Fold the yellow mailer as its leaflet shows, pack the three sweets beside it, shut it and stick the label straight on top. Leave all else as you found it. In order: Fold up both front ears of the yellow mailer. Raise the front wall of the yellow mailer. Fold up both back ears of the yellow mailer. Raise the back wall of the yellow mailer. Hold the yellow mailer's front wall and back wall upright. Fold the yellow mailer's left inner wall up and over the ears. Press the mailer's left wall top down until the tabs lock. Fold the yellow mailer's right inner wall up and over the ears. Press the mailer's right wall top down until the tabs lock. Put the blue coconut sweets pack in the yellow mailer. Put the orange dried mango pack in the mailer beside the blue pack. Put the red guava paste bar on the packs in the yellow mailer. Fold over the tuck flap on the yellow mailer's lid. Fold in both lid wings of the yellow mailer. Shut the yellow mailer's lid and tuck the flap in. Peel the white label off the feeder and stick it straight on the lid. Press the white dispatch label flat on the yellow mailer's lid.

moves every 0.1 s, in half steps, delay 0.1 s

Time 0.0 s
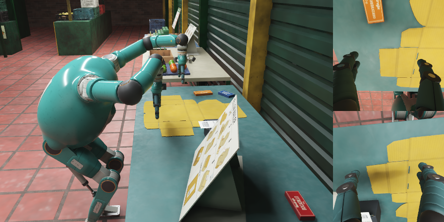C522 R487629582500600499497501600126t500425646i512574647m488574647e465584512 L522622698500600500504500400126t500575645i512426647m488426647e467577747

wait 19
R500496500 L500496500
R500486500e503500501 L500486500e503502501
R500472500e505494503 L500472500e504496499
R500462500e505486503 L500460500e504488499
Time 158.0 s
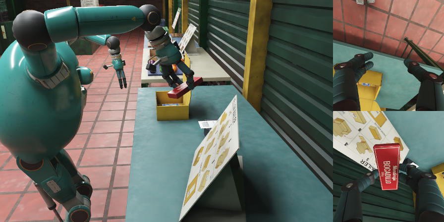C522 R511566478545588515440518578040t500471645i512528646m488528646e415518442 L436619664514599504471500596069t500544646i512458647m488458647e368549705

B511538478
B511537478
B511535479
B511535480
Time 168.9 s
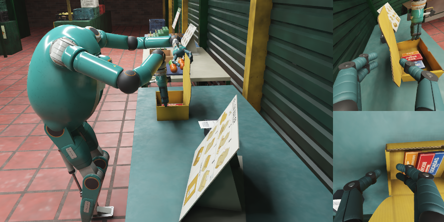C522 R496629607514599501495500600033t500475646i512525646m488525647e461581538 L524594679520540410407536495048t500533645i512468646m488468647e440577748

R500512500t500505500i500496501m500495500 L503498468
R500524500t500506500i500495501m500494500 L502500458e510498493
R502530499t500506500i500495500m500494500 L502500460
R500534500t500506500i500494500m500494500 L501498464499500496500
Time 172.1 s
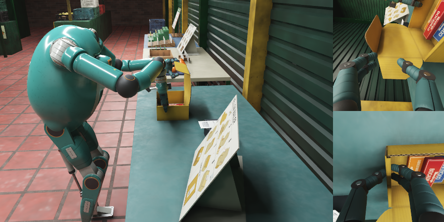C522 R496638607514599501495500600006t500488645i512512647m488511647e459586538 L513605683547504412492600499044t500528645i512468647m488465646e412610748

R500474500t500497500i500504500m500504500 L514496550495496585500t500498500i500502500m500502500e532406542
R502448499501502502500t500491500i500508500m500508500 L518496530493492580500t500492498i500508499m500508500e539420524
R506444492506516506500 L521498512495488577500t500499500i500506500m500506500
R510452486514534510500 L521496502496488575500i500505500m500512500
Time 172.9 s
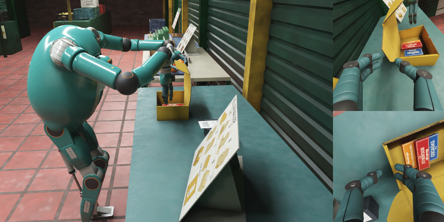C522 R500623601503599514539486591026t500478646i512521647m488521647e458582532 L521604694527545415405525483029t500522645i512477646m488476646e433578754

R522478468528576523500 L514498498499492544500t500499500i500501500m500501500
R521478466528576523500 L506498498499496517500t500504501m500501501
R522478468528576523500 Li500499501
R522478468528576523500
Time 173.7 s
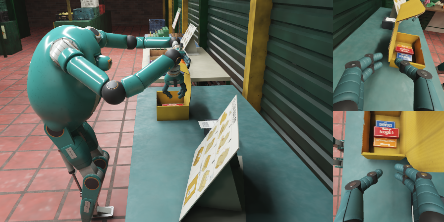C522 R510613589508586551600492497026t500478646i512521647m488521647e446588519 L523604694519550416403498477027t500522646i512479646m488479647e438576751

R548478479541528510500
R560476484547508502500
R567476487549492495500
R570478491550484491500
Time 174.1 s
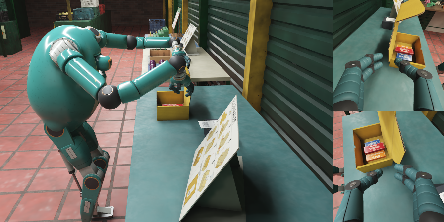C522 R521607585513566574598503481026t500478646i512521647m488521647e447592522 L523604694519550416403498477027t500522646i512479646m488479647e438576751

R549484495533488492500
R519494500513496496500
R502500499
hold
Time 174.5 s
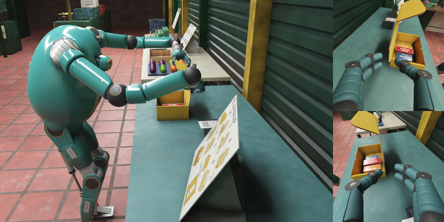C522 R529604584509550586599502488026t500478646i512521647m488521647e451592528 L523604694519550416403498477027t500522646i512479646m488479647e438576751

R500502500
R499500504499502503500 L508502493501502502500
R499500511499504504500t500503500i500497500m500496500 L516502483501504504500t500497500i500502500m500503500
R500500527t500502499i500498499m500497499 L514500464501504502500t500495500i500504500m500505500e524494478
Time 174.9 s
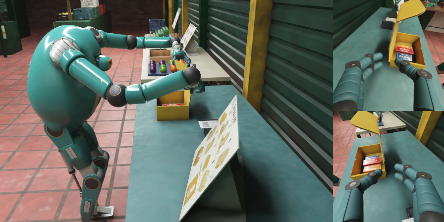C522 R529604585510550586599503487026t500478646i512521647m488521647e451592528 L524604693518550415402498478027t500522646i512479646m488479647e440576749

R499502544t500505498i500495498m500495498 L507500450i500504500e516496485
R498500547t500501500i500499500m500499500 L502500453t500498499i500501500m500502499e510500491
R497502539t500502500i500498500m500498500 L499504465t500495498i500503499m500505498
R498498521t500499501i500501501m500500501 L500498479t500495500i500504500m500505500
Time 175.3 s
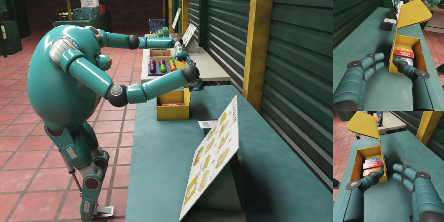C522 R529605593510550586599503486019t500482645i512518646m488517646e451594531 L526604683516551415402497479018t500517645i512482646m488483646e443576746

R500498508t500503500i500496500m500496500 Lt500497501
R500500500m500495500 Lt500498501i500503501m500503501
Rt500504500i500496500m500495500 Lt500496500i500504500m500505500
Rt500504500i500496500m500495500 Lt500495500i500505500m500505500
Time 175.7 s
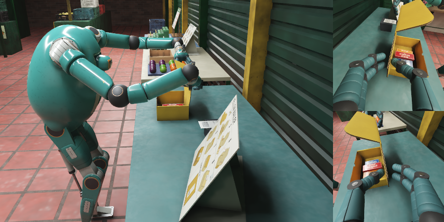C522 R528604595510550586599503486013t500484645i512515646m488513647e452594531 L526604682517551415402497479009t500513645i512486647m488488647e443576746

Rt500503501i500496501m500495500 Lt500501500i500505500m500505500
Rt500504500i500496500m500495500 Lt500502500i500505500m500505500
Rt500504500i500495500m500495500 Li500505500m500501500
Rt500505500i500495500m500495500 Lt500499500i500501500m500501500
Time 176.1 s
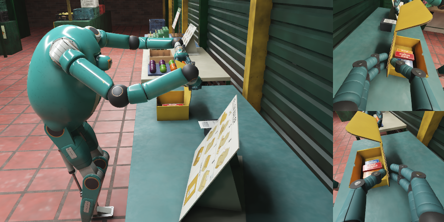C522 R528604595510550586599503486004t500488645i512511647m488508647e452594531 L526604682517551415402497479004t500513646i512492647m488493647e443576746

Rt500499500i500495500m500499500 Lt500495498i500501499m500503498
Rt500501500i500499500m500498499 Lt500492497i500503498m500507497
Rt500505498i500498499m500495498 Lt500491496i500505497m500508496
Rt500509497i500497498m500493497 Lt500492497i500504498m500507497
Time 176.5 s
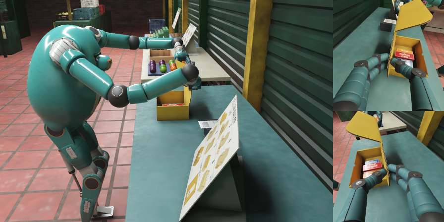C522 R528604595510550586599503486000t500489646i512506646m488507647e452594531 L526604681517551415402497479000t500511645i512495645m488494646e443576746

R500500500500502500500t500509495i500495497m500492496
R494500502500518500500t500508496 L496500499501482502500m500507497
R485500500498538501500t500509496i500495498m500491496 L487500498503462501500
R476500503498548501500m500491497 L478500496502452499500
R474500504500550500500e440522448 L475502493502450499500
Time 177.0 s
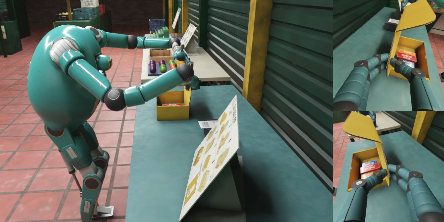C522 R527604595526551582595503468000t500490645i512505646m488507647e443599524 L525604681531552420407497462000t500510645i512495645m488493647e434573754

R477500507499542498500 L476502491500456500500
R480502508499532498500t500508497i500496499m500488495 L480502489499466498500m500510496e472446525
R480502510502526499500 L482502489499474498500e487440512
R481502512502524499500 L482502489500476500500
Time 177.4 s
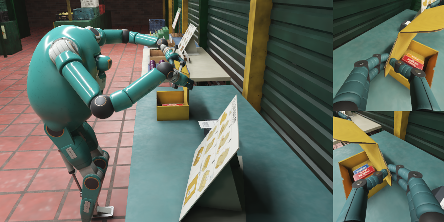C522 R523604596549551570582501442000t500491645i512505646m488509648e434601517 L521604681554551433423499436000t500509644i512495645m488492647e427562760

R481502514501522497500 L481504487500480500500
R482502516501518497500 L483504484499484498500
R483504518501514497500 L482506483499486498500
R484504517501514497500 L486504481499484498500
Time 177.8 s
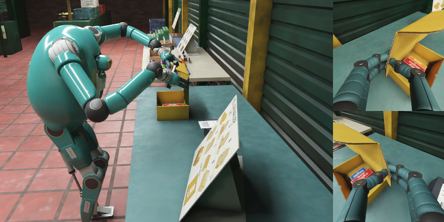C522 R519604597561550562572500430000t500491645i512506646m488508648e431605517 L516604679564550441432500426000t500509644i512494645m488493647e425558761

R484504517499514498500 L486504483501484497500
R483506518499516498500 L486506483501484496500
R475510529502520493500 L479510473500478492500
R466514540502524487500 L471514461500472485500t500495498i500506498
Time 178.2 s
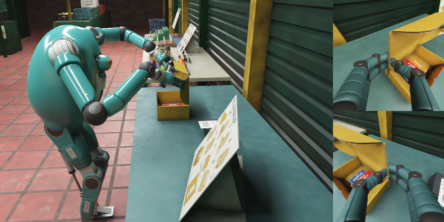C522 R516604600568548556565498424000t500491645i512506646m488506647e429608519 L513604676570549448440502420000t500509645i512493645m488494646e424564762

R462520545502524480500i500494497m500491496e463572556 L468518458499474477500
R465522542503520476500 L471522461498480473500t500493497i500506498m500505498
R469528535502512472500m500494497 L470526465499486471500e473624460
R468534525497508471500 L470532472504492472500e455622457
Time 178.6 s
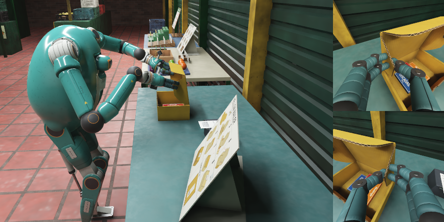C522 R507607608584534543549491413000t500489646i512510647m488504646e417625532 L506607668586534462457510410002t500511646i512489647m488495646e420593755

R465542517494504473500m500496498 L469540480507494475500
R466546513492502475500m500494498 L469544487509496476500
R471548507490502480500 L472546492512498477500
R476546503488500483500 L479544498513500481500
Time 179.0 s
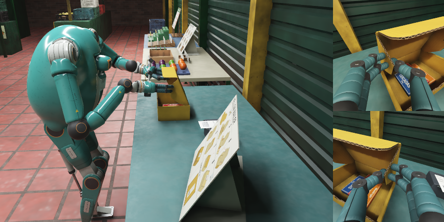C522 R500614609591517538541479411002t500489646i512513648m488505646e398634537 L498614665593517468465522409004t500511646i512485648m488494647e407612749

R482538497486496490500e460500492 L485538505513502490500
R489530493486494496500e485488473 L490528509513504496500
R498518494489496499500e501488475 L496518508
R499512498e505494488 L499512504505502503500
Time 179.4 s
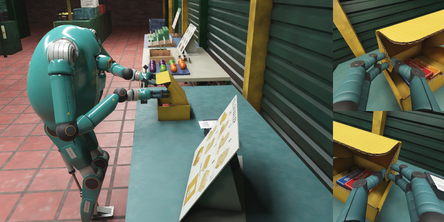C522 R496619608592512538540468414001t500490646i512513647m488504646e392633535 L495619666594512468466532412003t500510645i512486648m488495646e400613749

Re506498494 L503508501
hold
Lt500494497i500509497m500504498
Lt500498499i500503499m500502499
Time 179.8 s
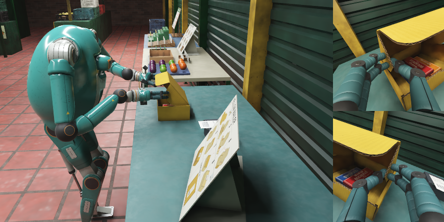C522 R496620608592512538540468414001t500490646i512512647m488504646e392633534 L494620667594512468465532412003t500510645i512487647m488495646e401613750

Lt500501500i500499500m500499500
Lt500502500i500498500m500498500
Lt500503500i500497500m500497500
Lt500504500i500497500m500496500
Lt500506500i500495499m500489500
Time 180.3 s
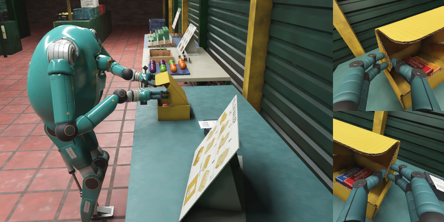C522 R496620608592512538540468414001t500490646i512512647m488504646e392633534 L495620666594513467465532412009t500513645i512483648m488492646e401613750

Lm500488500
Lm500490500
Li500500499m500497500
L499500503t500505500i500497499m500497500
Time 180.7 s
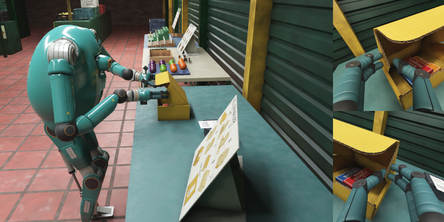C522 R496620608592512538540468414001t500490646i512511647m488504646e392633534 L495620667594513468465533412022t500518645i512479647m488480646e401613749

L482496510t500513500i500489500m500490500
L461492523499502504500t500520500i500481500m500481500e474470531
L458490540499510523500t500525500i500476500m500476500e491412566
L470486553498518542500t500520500m500480500e518348586
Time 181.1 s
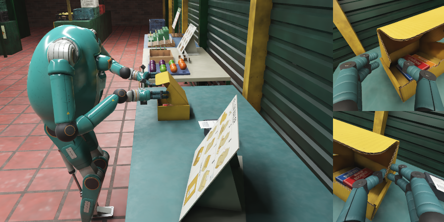C522 R496620608592512538540468414001t500490646i512511647m488504646e392633534 L488619671591520465460530413058t500538646i512462647m488464647e398604757

L484482549500522548500m500487500
L493484540502522547500
L499484536502522546500t500501500i500499500m500498500
L502488527501520535500
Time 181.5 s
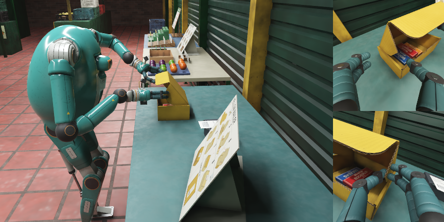C522 R496620608592512538540467414001t500490646i512511647m488504646e392633534 L486616680573549452439513422081t500549646i512452646m488452647e404567769

L504488513500516521500
L506492505500514513500
L507492502499514511500
L506492500501514510500
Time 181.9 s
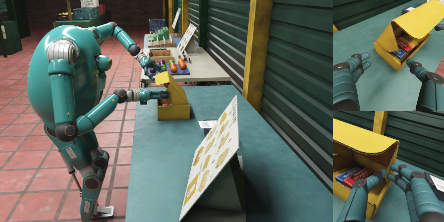C522 R496620608592512538540467414001t500490646i512511647m488504646e392634534 L486614682560557444430505429081t500549646i512452646m488452647e407553768

L506494500501514510500
L506494500501514510500e520460490
L507492502501512510500
L509490501501512510500
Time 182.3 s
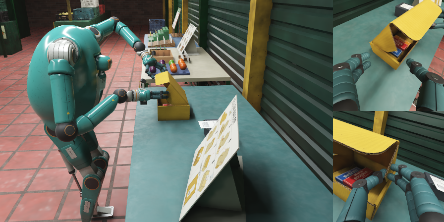C522 R496620608592512538540467414001t500490646i512511647m488503646e392633534 L488613682552561440424501435081t500549646i512452646m488452647e410547767

L510492497502518512500
L514486491502524512500
L515484487501528510500
L515484487501526510500
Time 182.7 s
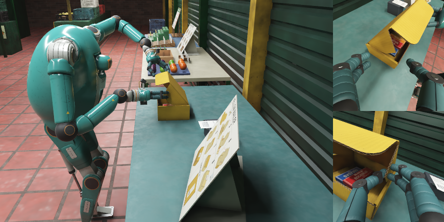C522 R496620608592512538540467414001t500490646i512511647m488503646e392633535 L490610681538565434416495446081t500549646i512452646m488452647e414545765

L515484487501526510500
L521480479500534515500
L528476468502544518500
L530474455502546520500
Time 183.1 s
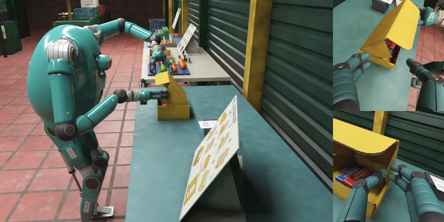C522 R496620608592512538540467414001t500490646i512511647m488503646e392633535 L493606677515568429407487467081t500549646i512452646m488452647e422550762

Ri500490497m500494497 L527476446503540518500
L522484437502528512500
L518492430502518508500e566506444
L514496422501510504500e555500447
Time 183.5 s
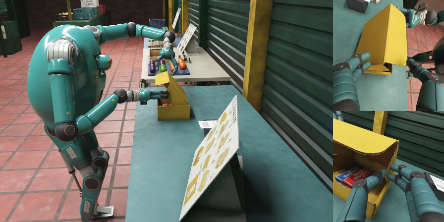C522 R496620608592512538540467414001t500490646i512511647m488503646e392633535 L498602663487570429403475493081t500549646i512452646m488452647e445555747

L509498415501504502500e546502452
L509500420e536502455
L507508427e533506458
L508508439e527504464
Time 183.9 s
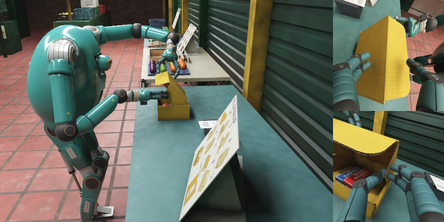C522 R496620608592513538540467414000t500489646i512511647m488503646e392633535 L500602647485570430403474495081t500549646i512452646m488452647e452556739

L507514454
L507514469
L504516478
L502514487
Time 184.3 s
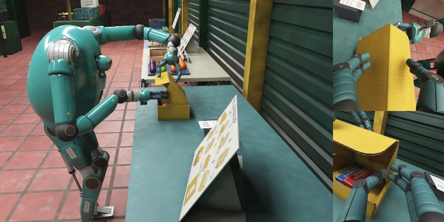C522 R496620608592513538540467414000t500489646i512511647m488503646e392634534 L501605638485570430403475495081t500549646i512452646m488452647e457557732

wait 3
Rt500507497i500493498m500496498
Rt500502499i500498499m500499499
Rt500499500i500501500m500501500
Rt500498500i500502500m500502500
Rt500497500i500503500m500503500
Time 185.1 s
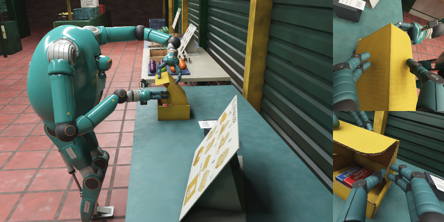C522 R496620608592513538540467414003t500488646i512512647m488504646e392633534 L501606637486570430403475495081t500549646i512452646m488452647e458558731

Rt500496500i500504500m500505500
Rt500494499i500507499m500511500
Ri500503499 L500502500
Rm500508501
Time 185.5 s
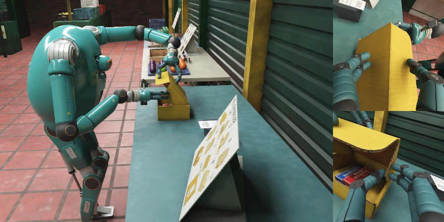C522 R497621608591513538540467415015t500483646i512518647m488512646e393633534 L501606637486570430403475495081t500549646i512452646m488452647e458558731

Rt500499500
R497500497t500496500i500503500m500506500
R481496485501498502500
R466492473498494507500
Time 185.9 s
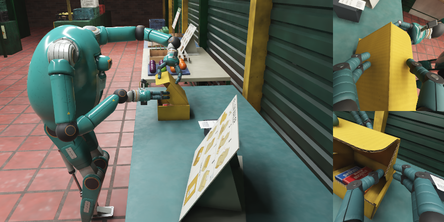C522 R496620607591513538541467415022t500479645i512519647m488519647e391633533 L501606637486570430403475495081t500549646i512452646m488452647e458558731

R475490466492482521500t500499500
R494488466487472533500
R508488466483468541500
R511492469482466543500
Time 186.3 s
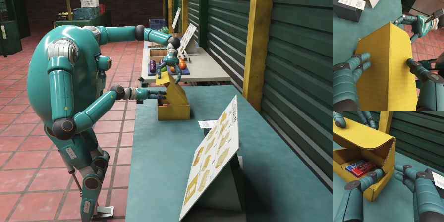C522 R491619602584528548555470422026t500478645i512521647m488521646e399620516 L501606637486570430403475495081t500549646i512452646m488452647e458558731

R511490474484468543500e595314420
R511490474485472538500e576328449
R513490473486474536500 Lt500500499
R512498479488474535500
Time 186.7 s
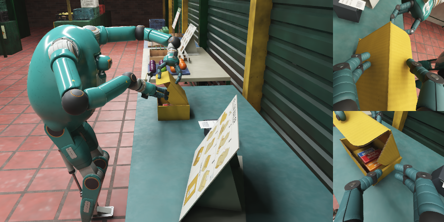C522 R493617596559556559578481440026t500478645i512521647m488521646e419584499 L501606637486570430403475495081t500549646i512452646m488452647e457558731

R513500488490474535500
R508516506491478530500
R501532529493484519500 Lt500500501m500501500
R498544540497492509500
